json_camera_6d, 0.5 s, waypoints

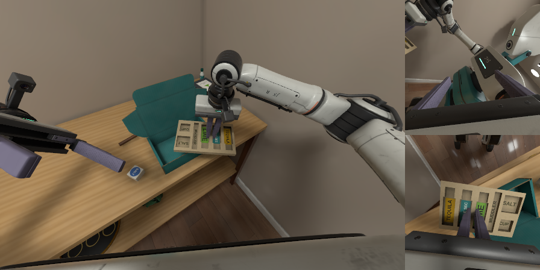R 32 -2 514, -8 56 83, -100 -8 -5, 11. L -184 46 211, 92 33 -19, -12 -23 -97, 128. Base. Head -4 50. Camera 508, 0 -64 -77
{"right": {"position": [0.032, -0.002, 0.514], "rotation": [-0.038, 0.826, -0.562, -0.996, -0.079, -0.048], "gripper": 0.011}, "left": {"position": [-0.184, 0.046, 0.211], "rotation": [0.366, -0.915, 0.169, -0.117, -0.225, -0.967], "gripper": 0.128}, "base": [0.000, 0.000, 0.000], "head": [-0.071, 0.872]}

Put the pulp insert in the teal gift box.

{"right": {"position": [-0.067, -0.030, 0.547], "rotation": [0.554, 0.639, -0.533, -0.833, 0.425, -0.355], "gripper": 0.007}, "left": {"position": [-0.184, 0.046, 0.211], "rotation": [0.366, -0.915, 0.169, -0.117, -0.225, -0.967], "gripper": 0.128}, "base": [0.000, 0.000, 0.000], "head": [-0.071, 0.872]}
